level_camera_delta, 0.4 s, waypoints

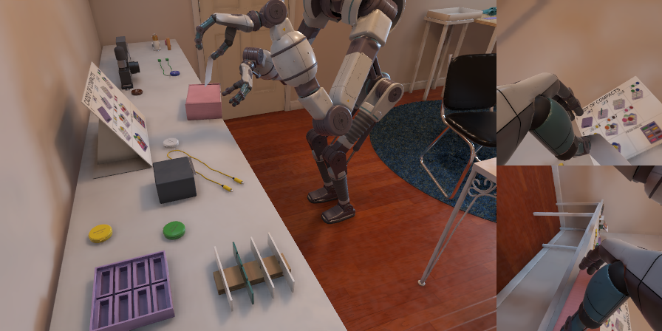R -101 593 1448, -76 57 -32, 37 -2 -93, 111, tips 21 -7 153, 30 124 155, 6 124 154. L -146 295 1153, -60 77 -22, 72 64 26, 43, tips 21 -26 153, 30 -90 154, 6 -90 154. Base. Camera 1448, -1 56 83, 100 2 0

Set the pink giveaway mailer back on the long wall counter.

R478500492505499501499t500501500i500500500m500500500 L500500500500500500501t500500500i500500500m500500500 B500500500
